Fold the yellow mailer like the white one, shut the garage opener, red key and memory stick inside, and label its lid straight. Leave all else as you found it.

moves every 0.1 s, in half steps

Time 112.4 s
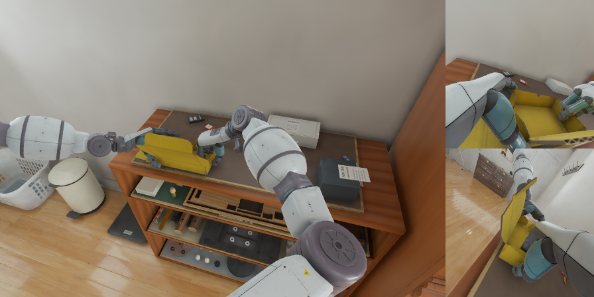C542 R476670419488599508406486531005t521539653i524577655m509552585e540627304 L433672436583551477471506405119t521525645i530359647m506358648e290597380

Rm499503513
R499530503494498500500m499503514
Rm499504515
Rm499505516
R497534503m499506517
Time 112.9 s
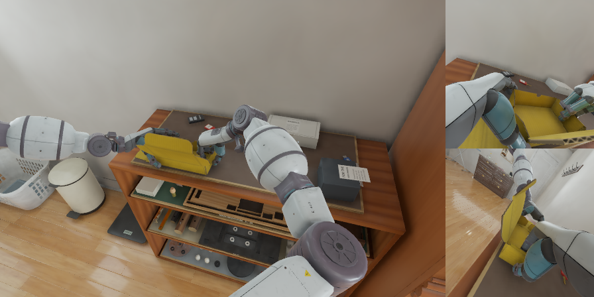C542 R476670419487599508406485531004t521540653i524577655m508551589e540627304 L433672436583551477471506405119t521525645i530359647m506358648e290597380

R496542501m500507516
R494546502m500508516
R495548504m499509516 L500506506
R493550504m498509517
R493552504
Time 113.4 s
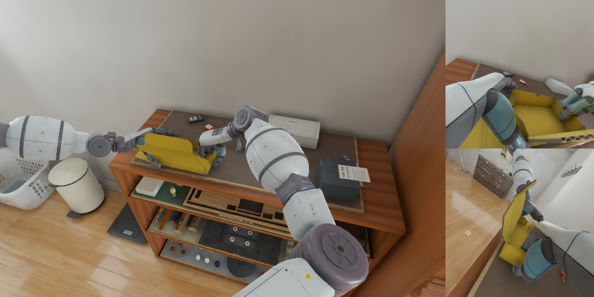C542 R477669419486599510406484531004t521540653i524577655m508552591e540627303 L433672436583551478471506405119t521525645i530359647m506358648e290597380

Rm499509517
hold
hold
Rm500509517 Lt500497502i500505503m500504503
Lt500493504i500508505m500507505
Lt500490506i500511506m500510506
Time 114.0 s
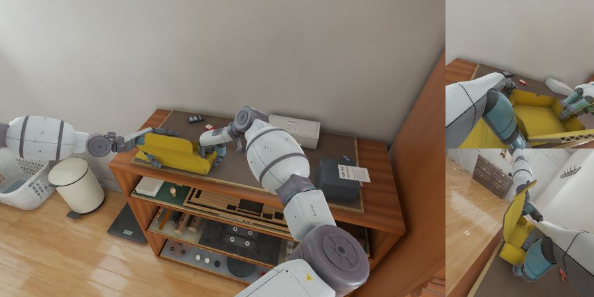C542 R477669419486598510406484531005t521540653i524577655m508553591e541628303 L433672436583551478471506405119t521522647i530363650m506362650e290597380

Rm499509517 Lt500491505i500511505m500511504
R490554503 Lt501500499i500504501m500502500
Lt501492502i499505502m500500499
Rm499508515 Lt501488503i499506502m500500499
Lt501487503i500507502m500503500
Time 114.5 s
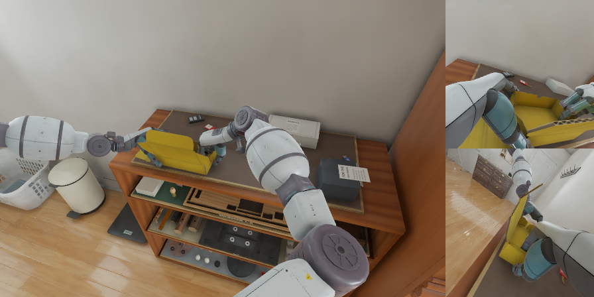C542 R476669419486598510406483531005t521540653i524577655m508554592e541628303 L433671436583551478471506405119t521518649i530369653m506369653e290597379

Rm500507516 Li500507502
Lt500491502i500507502m500502501
Lt500494502
Rm498506516
hold
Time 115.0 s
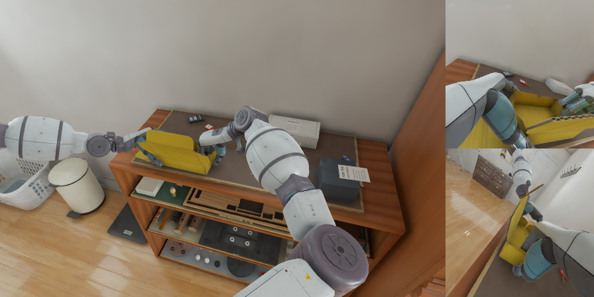C542 R476669419486599510406484531005t521540653i524577655m510554592e540628303 L432671436583551478471506405119t521515650i530373654m506372654e289597379

Lt500492502
Rm498505516 Li500503501
hold
Li500504501
Lt500494501
hold
Rm500505516
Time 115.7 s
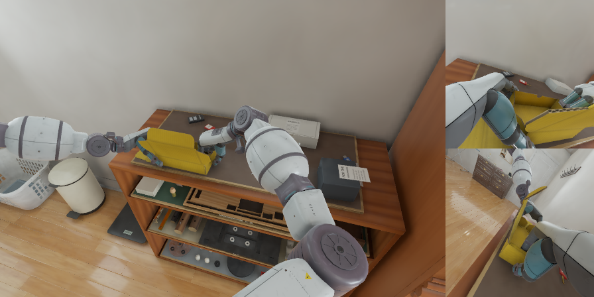C542 R476669419486599510406484531005t521540653i524576655m509554592e540628303 L432672436583551477470506405118t521512651i530374654m506372654e289597379

hold
hold
Rm498505516
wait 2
Rt500504500i500498500m500502505
Rt500505500i500497501m500501502 Lt499495501
Rt500505500i500496501m500501502
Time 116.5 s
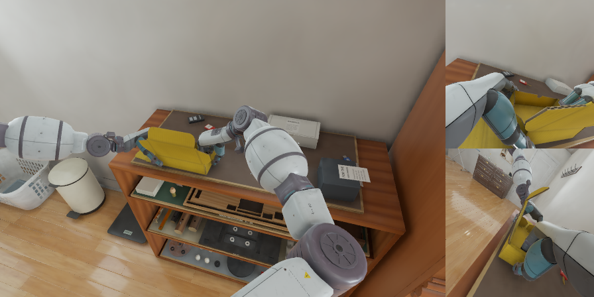C542 R475670420486599509406484531002t522542654i524575655m508554588e540628304 L432672436583551477470506405118t521511651i530375655m506372654e289597379

Rt500501500i501495500 Lt499491503i500506502m500504501
Rt500501499i501493499
Ri501493500 Li500504501
R502550499
Rt501514497i502490496m500500507
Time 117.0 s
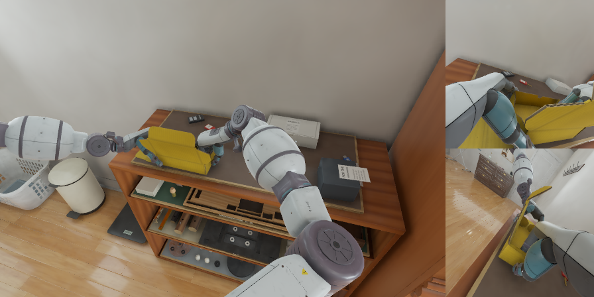C542 R475670420488599508406486530001t521540654i524569656m508554584e539627305 L432672436583551477470505405116t520513652i530376655m506376655e289597379

R504552499t503526492i504479490m500501504 Lt499492502i500502501m500499500
Rt504535486i506470483m500501501 Lt499495502i501501501m500498500
R503552497i506471485m500500499 Lt499497501i501501500
R503552497m500499499 Lt500496501m500498500
Ri505474486 Lt500489503i500504501m500499500
